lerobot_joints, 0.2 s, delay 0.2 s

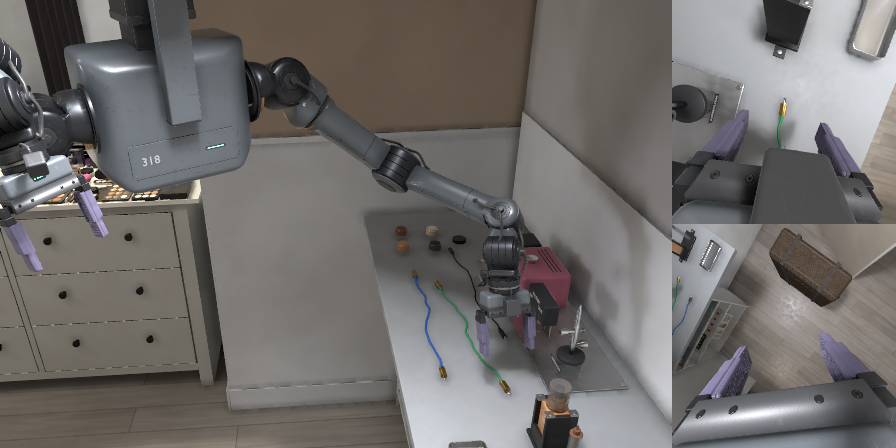R joints -5 119 33 139 -65 31 -36, 357 -277 539, 23 17 -96, 30 -95 -10, 94. L joints 19 45 -6 62 -65 -30 37, 520 510 109, 32 -13 -94, -37 -93 0, 94. Torso joints 684. Base. Camera 1224 -345 962, -76 46 -46, 53 85 -3
{"right_j1.pos": -4.5, "right_j2.pos": 119.0, "right_j3.pos": 32.9, "right_j4.pos": 138.6, "right_j5.pos": -65.4, "right_j6.pos": 30.5, "right_j7.pos": -36.0, "right_grip.pos": 100, "left_j1.pos": 19.2, "left_j2.pos": 44.6, "left_j3.pos": -6.2, "left_j4.pos": 61.6, "left_j5.pos": -65.3, "left_j6.pos": -30.5, "left_j7.pos": 36.9, "left_grip.pos": 100, "t1.pos": 684.3, "forward.pos": 0.0, "left.pos": 0.0, "turn_left.pos": 0.0}

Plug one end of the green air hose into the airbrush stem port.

{"right_j1.pos": -4.5, "right_j2.pos": 119.0, "right_j3.pos": 32.9, "right_j4.pos": 138.6, "right_j5.pos": -65.4, "right_j6.pos": 30.5, "right_j7.pos": -36.0, "right_grip.pos": 100, "left_j1.pos": 19.9, "left_j2.pos": 41.8, "left_j3.pos": -9.3, "left_j4.pos": 54.1, "left_j5.pos": -57.7, "left_j6.pos": -28.4, "left_j7.pos": 30.4, "left_grip.pos": 57, "t1.pos": 684.3, "forward.pos": -0.1, "left.pos": 0.0, "turn_left.pos": 0.0}
